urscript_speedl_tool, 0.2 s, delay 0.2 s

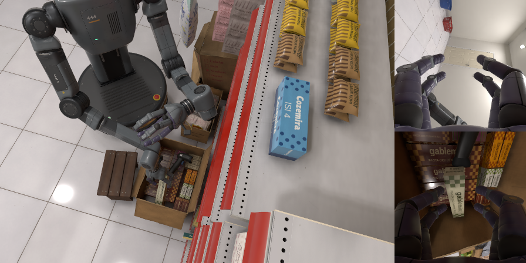R -83 1478 332, 23 96 -18, 94 -27 -23, 65, tips 22 -42 176, 22 42 176, -22 42 176, -22 -42 176. L -128 849 354, -81 12 -57, -4 -99 -15, 68, tips 22 44 176, 22 -43 176, -22 -43 176, -22 43 176. Camera 1715, 7 91 41, 100 -8 0

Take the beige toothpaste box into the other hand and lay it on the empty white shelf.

speedl(in_tool([0.008, -0.015, 0.071, 0.00, 0.00, 0.00]), a=5) # right
rq_move(158) # right
set_thumb([0.000, 0.003, 0.000]) # right
set_index([0.000, 0.005, 0.000]) # right
set_middle([0.000, 0.001, 0.000]) # right
set_ring([0.000, -0.001, 0.000]) # right
speedl(in_tool([0.000, 0.000, 0.000, 0.00, 0.00, 0.00]), a=5) # left
rq_move(140) # left
set_thumb([0.000, 0.000, 0.000]) # left
set_index([0.000, 0.000, 0.000]) # left
set_middle([0.000, 0.000, 0.000]) # left
set_ring([0.000, 0.000, 0.000]) # left
